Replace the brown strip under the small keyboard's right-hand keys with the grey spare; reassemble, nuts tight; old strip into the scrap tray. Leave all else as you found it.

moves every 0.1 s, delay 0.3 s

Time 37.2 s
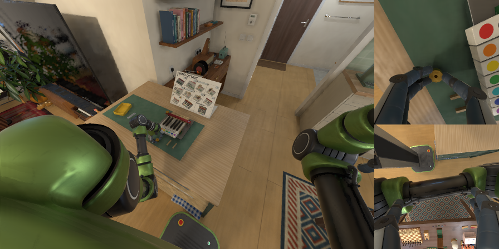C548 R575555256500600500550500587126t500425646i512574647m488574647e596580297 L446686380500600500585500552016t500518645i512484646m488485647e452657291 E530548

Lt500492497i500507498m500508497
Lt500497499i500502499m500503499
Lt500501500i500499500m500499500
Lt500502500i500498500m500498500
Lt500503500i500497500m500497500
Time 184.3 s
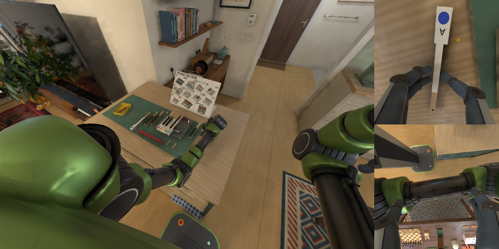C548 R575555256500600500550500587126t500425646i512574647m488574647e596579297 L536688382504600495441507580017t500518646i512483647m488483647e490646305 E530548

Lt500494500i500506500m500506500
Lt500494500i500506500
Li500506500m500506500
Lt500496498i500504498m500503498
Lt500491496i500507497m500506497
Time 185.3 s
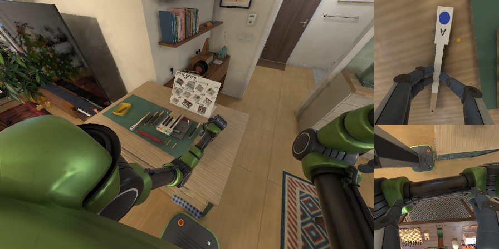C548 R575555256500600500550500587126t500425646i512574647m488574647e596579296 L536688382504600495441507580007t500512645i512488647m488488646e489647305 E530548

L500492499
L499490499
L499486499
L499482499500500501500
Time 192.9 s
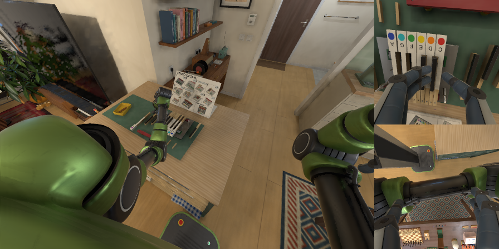C548 R575555256500600500550500587126t500425646i512574647m488574647e596579296 L451668418508600497412508547019t500519646i512482647m488482647e461638328 E530548

L437499514
L439502513
L442506512501500501500
L452513509
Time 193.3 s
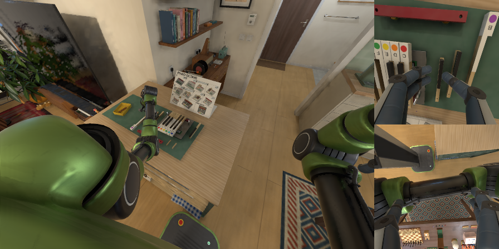C548 R575555256500600500550500587126t500425646i512574647m488574647e596579296 L429668423507600497412508548019t500519646i512482647m488482647e452634333 E530548

L464519507
L478522504
L489521502501500501500
L495514500
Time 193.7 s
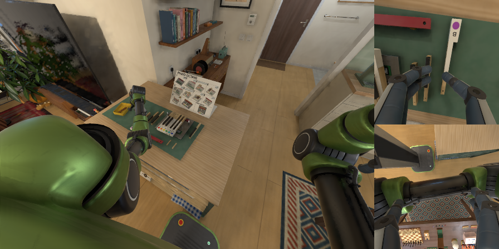C548 R575555256500600500550500587126t500425646i512574647m488574647e597579296 L410671427507600497412507548019t500519646i512482647m488482647e442628337 E530548

hold
hold
hold
hold
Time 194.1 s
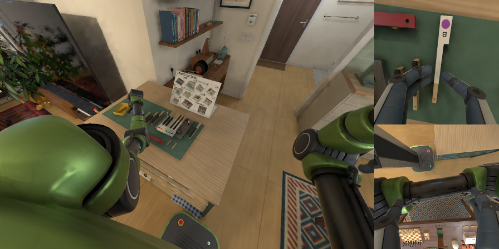C548 R575555256500600500550500587126t500425646i512574647m488574647e597579296 L405678429506600497412507548019t500519646i512482647m488482647e440626338 E530548

L501504499t500499500i500501500m500501500
L501511499
L501515499
L500514499
L500511499500501501500
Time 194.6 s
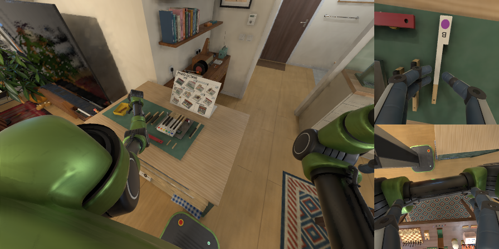C548 R575555256500600500550500587126t500425646i512574647m488574647e597579296 L405679429506600497412506548019t500519646i512483647m488483647e440626338 E530548

L500509498
hold
hold
hold
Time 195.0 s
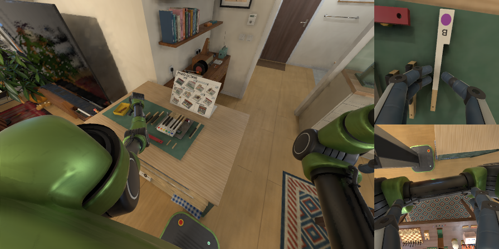C548 R575555256500600500550500587126t500425646i512574647m488574647e597579296 L405685429505600497413506548018t500518646i512483647m488483647e440626338 E530548

hold
Lt500494500i500505500m500505500
hold
Lt500494500i500505500m500505500
Lt500499500i500505500m500505500
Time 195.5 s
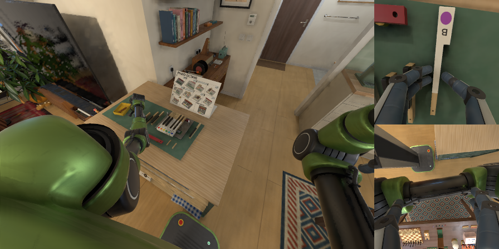C548 R575555256500600500550500587126t500425646i512574647m488574647e597579296 L405686429505600497413506548016t500517646i512484647m488484647e440626338 E530548

Lt500496498i500502499m500503499
Lt500491496i500506497m500506497
Lt500486494i500508496m500509496
Lt500486494i500510496m500510496
hold
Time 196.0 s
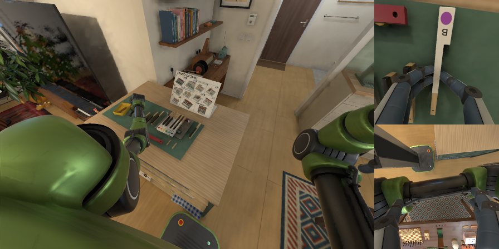C548 R575555256500600500550500587126t500425646i512574647m488574647e597579296 L405686429505600497413506548009t500514646i512488647m488488647e440626338 E530548

L501495499
L501493499m500510496
L501490499
L500487498
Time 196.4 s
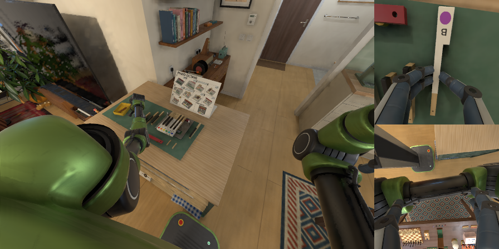C548 R575555256500600500550500587126t500425646i512574647m488574647e597579296 L405686429505600497413506548007t500512645i512488646m488488647e440626338 E530548

L500483498
L501477498
L504471498
L512468496
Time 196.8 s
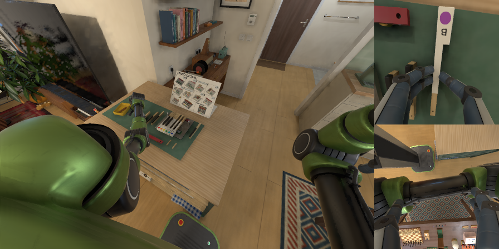C548 R575555256500600500550500587126t500425646i512574647m488574647e597579296 L405683429505600497413506548007t500512645i512488646m488488647e440626338 E530548

L524468492
L538474488
L550482485499499500500
L558491483
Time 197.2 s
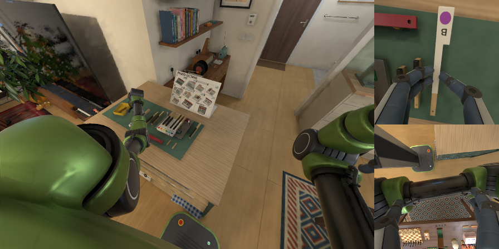C548 R575555256500600500550500587126t500425646i512574647m488574647e597579296 L406675429505600497413506548007t500512645i512488646m488488647e441626338 E530548

L562496482
L564498482
L564499482
L563499482500499499500
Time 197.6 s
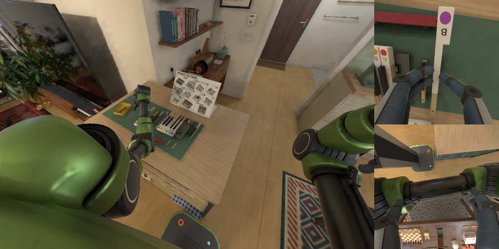C548 R575555256500600500550500587126t500425646i512574647m488574647e597579296 L421668425505600497412505548007t500512645i512488646m488488647e448632334 E530548

L563499482
L563499482
L564499482499500500500
L562499482
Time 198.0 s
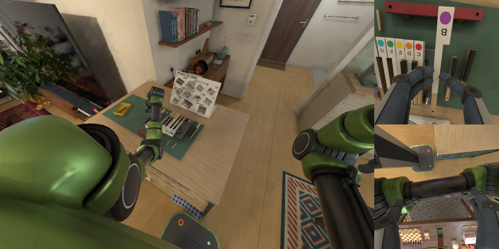C548 R575555256500600500550500587126t500425646i512574647m488574647e596579296 L446668418505600497412506547007t500512645i512488646m488488647e460638328 E530548

L560499482499499500500
L555500483
L550501485
L542503488
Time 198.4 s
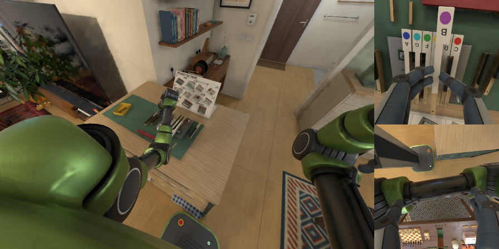C548 R575555256500600500550500587126t500425646i512574647m488574647e596579296 L468668412505600497412506547007t500512645i512488646m488488647e469640325 E530548

L535506490
L525509493
L514511495
L505510497
